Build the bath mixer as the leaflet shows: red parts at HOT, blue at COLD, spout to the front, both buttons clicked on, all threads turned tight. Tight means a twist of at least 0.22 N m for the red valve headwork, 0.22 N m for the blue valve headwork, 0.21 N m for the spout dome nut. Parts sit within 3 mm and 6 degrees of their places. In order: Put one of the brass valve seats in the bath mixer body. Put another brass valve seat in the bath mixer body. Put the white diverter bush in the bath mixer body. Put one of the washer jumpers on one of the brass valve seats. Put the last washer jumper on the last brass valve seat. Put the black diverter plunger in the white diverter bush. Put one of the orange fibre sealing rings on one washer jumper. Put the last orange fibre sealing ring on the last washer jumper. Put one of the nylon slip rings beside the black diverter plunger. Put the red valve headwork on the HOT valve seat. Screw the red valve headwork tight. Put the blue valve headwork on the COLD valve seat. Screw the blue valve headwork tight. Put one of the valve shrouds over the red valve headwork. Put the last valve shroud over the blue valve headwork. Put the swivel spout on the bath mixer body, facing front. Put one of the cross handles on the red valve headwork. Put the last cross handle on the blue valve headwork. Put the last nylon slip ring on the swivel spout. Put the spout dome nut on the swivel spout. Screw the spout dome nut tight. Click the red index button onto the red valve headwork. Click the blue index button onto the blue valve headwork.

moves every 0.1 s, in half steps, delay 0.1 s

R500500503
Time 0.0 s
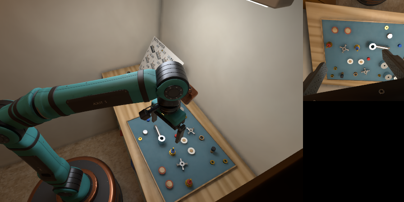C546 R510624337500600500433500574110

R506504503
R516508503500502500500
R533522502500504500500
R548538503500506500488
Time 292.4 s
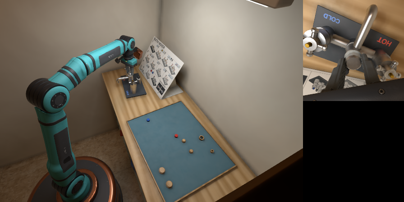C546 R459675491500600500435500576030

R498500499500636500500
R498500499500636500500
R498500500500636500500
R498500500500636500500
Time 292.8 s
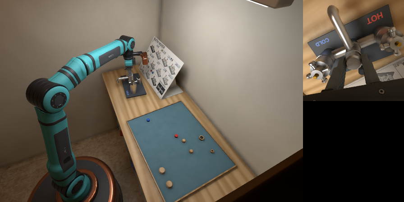C546 R459675491500600500511500599030

R498500500500636500500
R498500501498634501500
R497500500498634501500
R499500499500636500500
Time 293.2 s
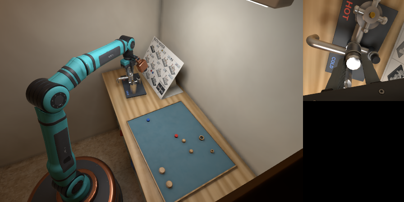C546 R459675491500600500580500560030

R498500499500636500500
R498500499500622500500
R498500500500582500500
hold
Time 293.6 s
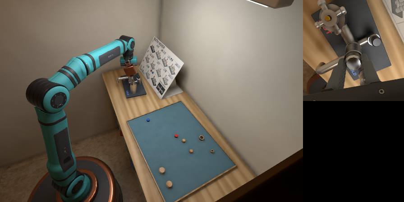C546 R459675491500600500599500488030

hold
hold
hold
R498500500500500500512
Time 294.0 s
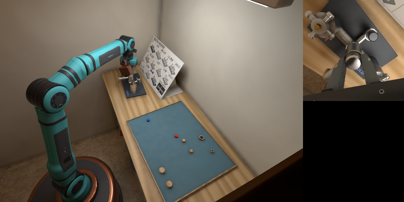C546 R459675491500600500598500478030

hold
hold
hold
R498502498500486500500
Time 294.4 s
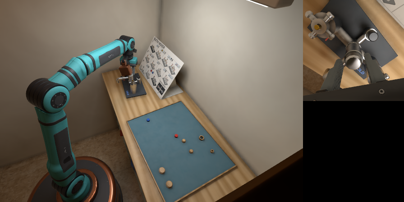C546 R459675491500600500598500478042

R498502498500446500500
R498500500500404500500
R498500500500376500500
R498500500500366500500
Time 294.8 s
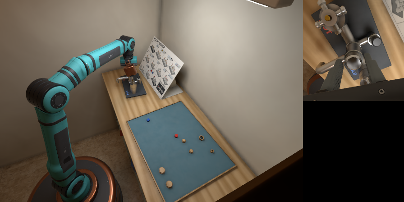C546 R459675491500600500597500523042

R498502500500364500500
R498500499500364500500
R499500502500364500500
R499500501501366499500
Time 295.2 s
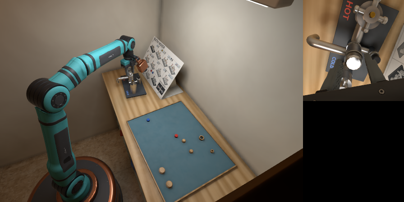C546 R459675491499600500550501587042

R498502501502366499500
R497500499502366499500
R498500498500364500500
R498500500500364500500
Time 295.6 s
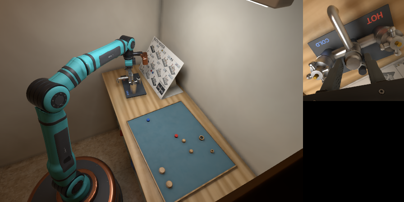C546 R459675491500600500471500596042

R498500499500364500500
R498500499502364501500
R498500499502364501500
R500502500501366502500
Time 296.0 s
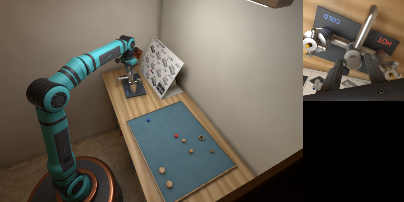C546 R459675491500600500410500544042

R498502501500366500500
R498502501500366500500
R498500500500364500500
R498500500500364500500
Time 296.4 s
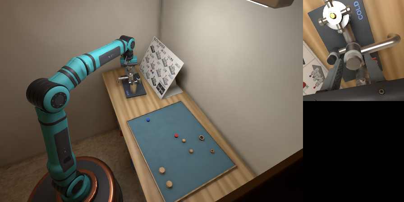C546 R459675491500600500406500465042

R498500499500364500500
R497500501500364500500
R499500501499376501500
R498500501498414501500
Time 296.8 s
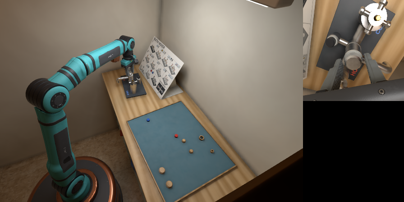C546 R459675491500600500460500408042

hold
R498502501500488500500
hold
hold
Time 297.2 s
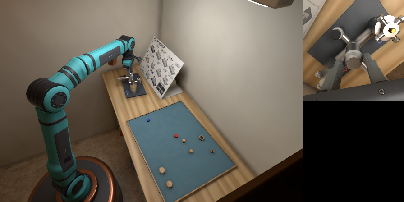C546 R459675491500600500478500402042

R498500498500500500476
hold
hold
hold
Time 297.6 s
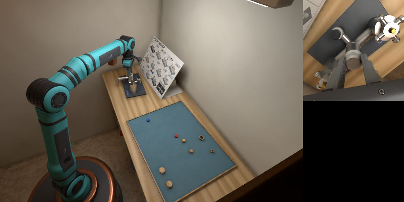C546 R459675491500600500478500402030

R498500500500512500500
R498500500500550500500
R498500500500594500500
R498500501500624500500
R498500501500634500500
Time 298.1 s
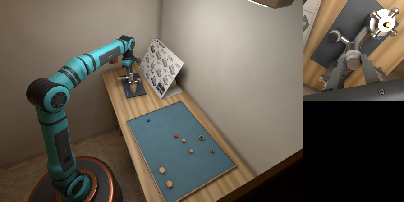C546 R459675491500600500446500416030

R500500500500636500500
R498500499500636500500
R498500499500636500500
R498500499500636500500
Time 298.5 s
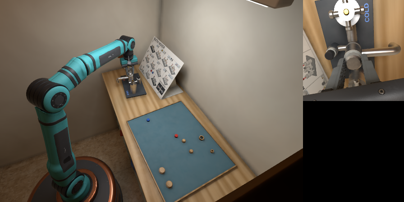C546 R459675491500600500402500481030

R498500500500638500500
R498500500500638500500
R498500501500638500500
R497500499500636500500
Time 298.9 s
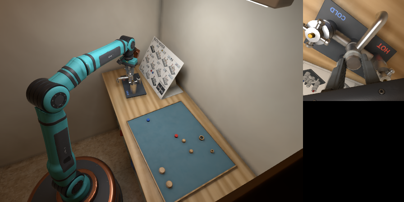C546 R459675491500600500420500560030

R497500500500636500500
R498500499500636500500
R498500499500638500500
R498500500498638500500
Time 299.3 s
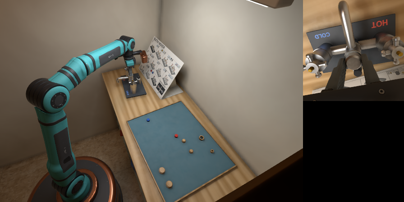C546 R459675491500600500489500599030

R498500500498638500500
R498500500498636500500
R498500501498628501500
R498500501498602501500
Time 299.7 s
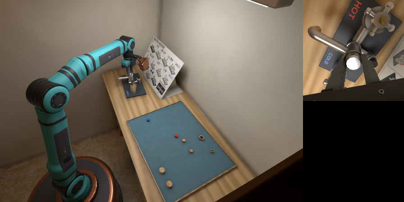C546 R459675491500600500566500576030

R497500500499574501500
R498500499499556502500
R498500499500548500500
R498500499500548500500
